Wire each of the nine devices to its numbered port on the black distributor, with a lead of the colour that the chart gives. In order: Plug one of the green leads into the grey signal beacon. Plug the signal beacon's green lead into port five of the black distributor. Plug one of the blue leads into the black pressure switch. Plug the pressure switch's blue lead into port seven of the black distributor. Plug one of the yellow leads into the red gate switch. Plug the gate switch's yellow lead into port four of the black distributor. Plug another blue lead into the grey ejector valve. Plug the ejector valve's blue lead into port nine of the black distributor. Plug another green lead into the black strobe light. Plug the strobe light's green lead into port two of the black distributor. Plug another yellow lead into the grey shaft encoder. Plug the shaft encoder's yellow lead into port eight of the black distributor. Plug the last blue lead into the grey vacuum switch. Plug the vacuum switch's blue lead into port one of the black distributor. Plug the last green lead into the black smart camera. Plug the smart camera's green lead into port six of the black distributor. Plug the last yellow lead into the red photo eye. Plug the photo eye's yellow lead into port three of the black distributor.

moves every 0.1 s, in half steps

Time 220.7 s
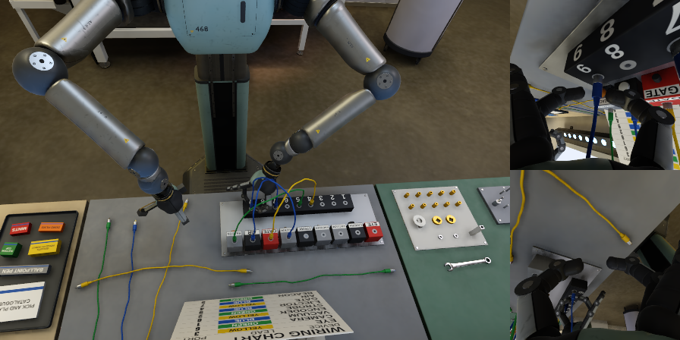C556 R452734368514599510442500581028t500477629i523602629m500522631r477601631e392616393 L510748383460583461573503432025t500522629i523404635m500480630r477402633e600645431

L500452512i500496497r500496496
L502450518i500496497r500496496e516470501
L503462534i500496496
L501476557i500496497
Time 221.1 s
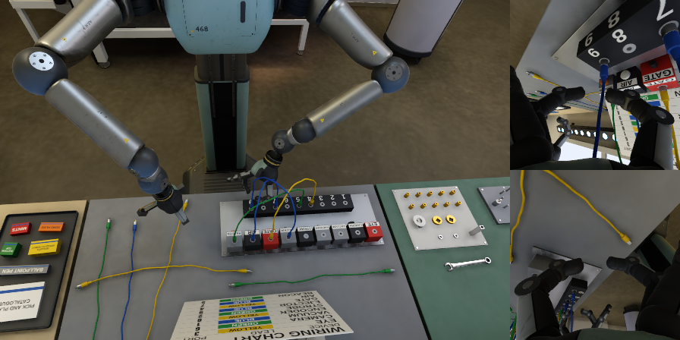C556 R452734368514599510442500581028t500477629i523602629m500522631r477601631e392616393 L511739389460583460573503432025t500522629i523400631m500480630r477402633e605640432

L502486573
L504488579r500494494
L510490578
L518486570500498498500
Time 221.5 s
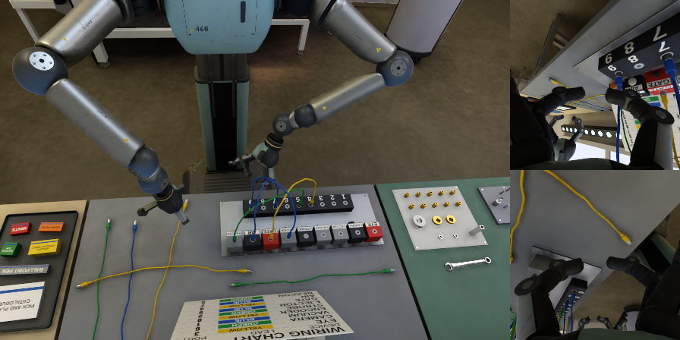C556 R452734368514599510442500581028t500477629i523602629m500522631r477601631e392616393 L513737405461583461574503432025t500522629i523398629m500480630r477401632e610641441

L537478554502496498500r500496496e535478542
L564468532504492497500e545456552
L583462518504490497500e550446567
L591460514504490497500e548442578
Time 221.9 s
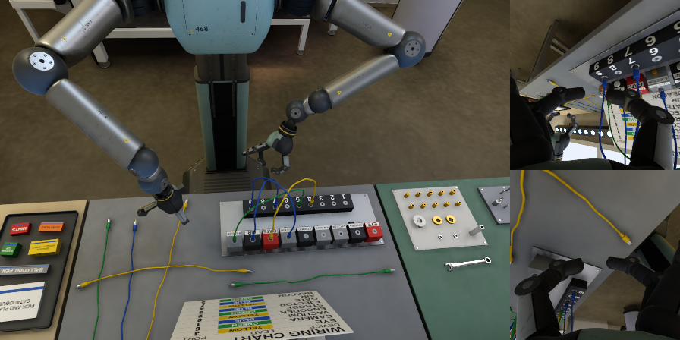C556 R452734368514599510442500581028t500477629i523602629m500522631r477601631e392616393 L527730412465585460578502437025t500522629i523398629m500480630r477401633e619633453

L596458511504490497500e544438587
L596458509505488497500r500496496
L594460510505488497500
L594458510505488495500
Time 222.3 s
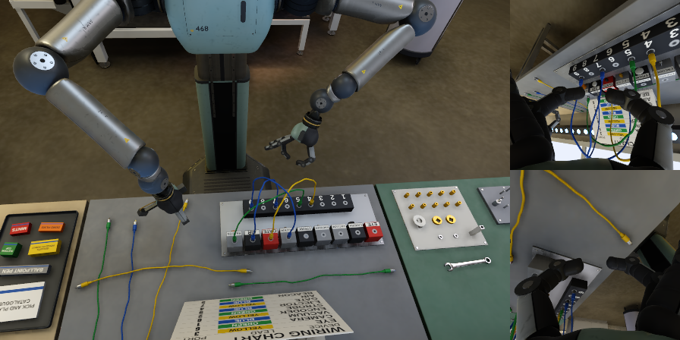C556 R452734368514599510442500581028t500477629i523602629m500522631r477601631e392616393 L548721414470587460583503444025t500522629i523398629m500480630r477402633e627621474

L596456509505488495500
L594458510505488495500r500496496
L594458510505488495500
L594458510505490497500
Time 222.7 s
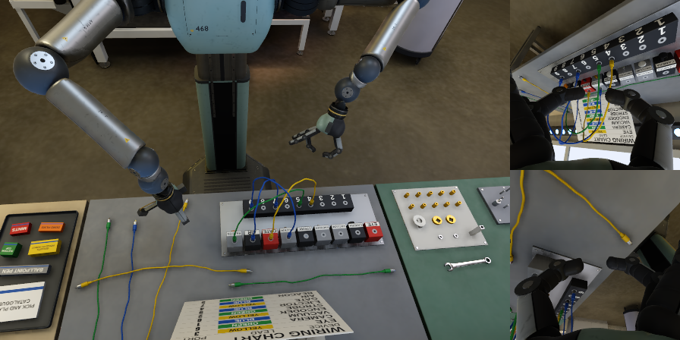C556 R452734368514599510442500581028t500477629i523602629m500522631r477601631e392616393 L570712415476589461587502452024t500522629i523398629m500480630r477402633e628613495

L589458506504490497500
L580454502503488495500r500494494e490492553
L568448494505488495500e492502530
L552442483505488497500
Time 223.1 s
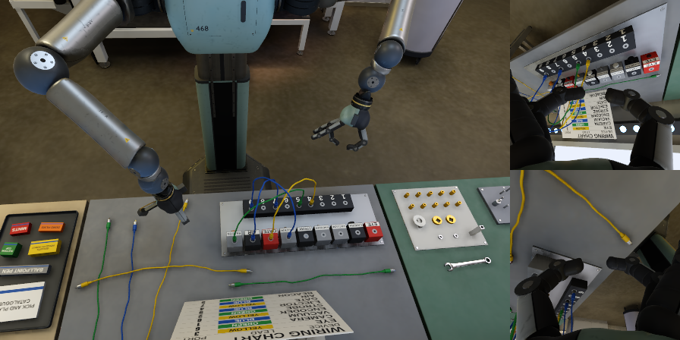C556 R452734368514599510442500581028t500477629i523602629m500522631r477601631e392616392 L587701415481591462591502459024t500522629i523398629m500480630r477401632e626611508

L535436472505488497500r500496496
L515432462505488497500
L498426451505488497500
L487422444505488497500
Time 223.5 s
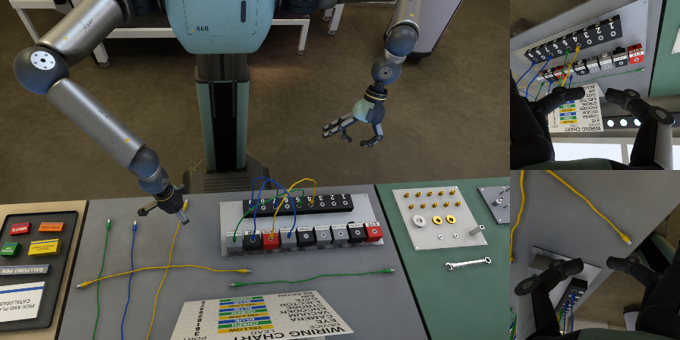C556 R452734368514599510442500581028t500477629i523602629m500522631r477601631e392616392 L590686406486592464595501468024t500522629i523398629m500480630r477402633e627611501

L478418439505488497500
L475416438505488497500r500496496
L478434453505490497500
L488468480
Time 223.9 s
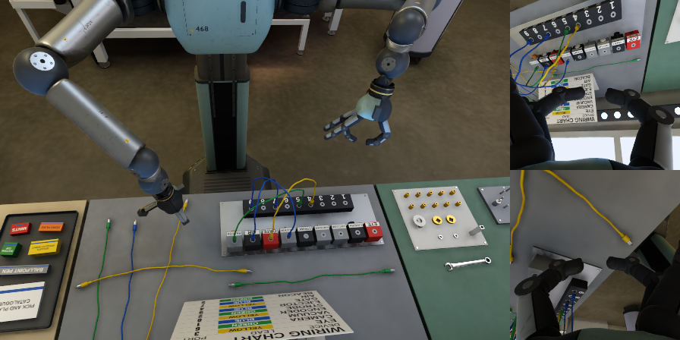C556 R452734368514599510442500581028t500477629i523602629m500522631r477601631e392616392 L586672394491594467597501475024t500522629i523398629m500480630r477402633e629609482

hold
Lr500496496
hold
hold
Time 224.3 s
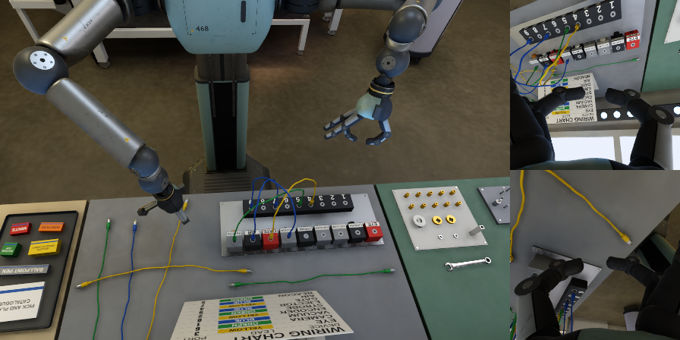C556 R452734368514599509442500581028t500477629i523602629m500522631r477601631e392616393 L586671395491594467597500475024t500522629i523398629m500480630r477402633e629609481

hold
L496500499r500496496
Lr500494494
hold
hold
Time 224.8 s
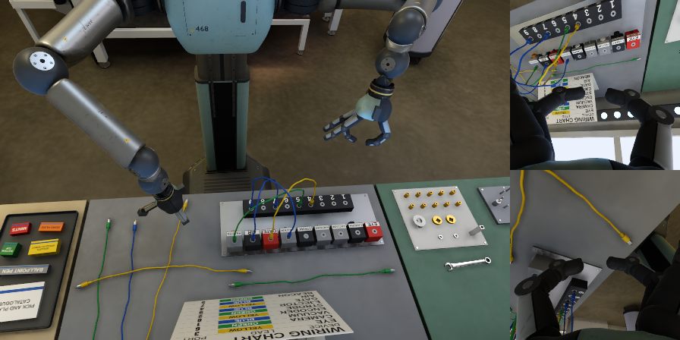C556 R452734368514599510442500581028t500477629i523602629m500522631r477601631e392616393 L586672394491594467597500475024t500522629i523398629m500480630r477401633e629609480

Lr500496496 B503501500
B510502500
Lr500496496 B521505500
Lr500496496 B533507500
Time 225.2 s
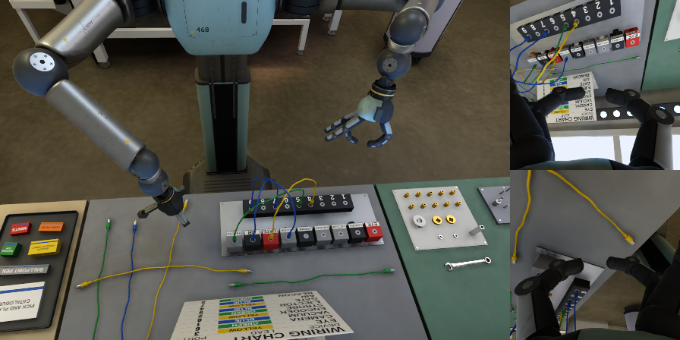C556 R453734365514599509442501581028t500477629i523602629m500522631r477601631e394616388 L587671391491594467597500475024t500522629i523398629m500480630r477401633e630609476

Lr500496496 B542509499
L501502494 B547510499
B549512499
B549511499
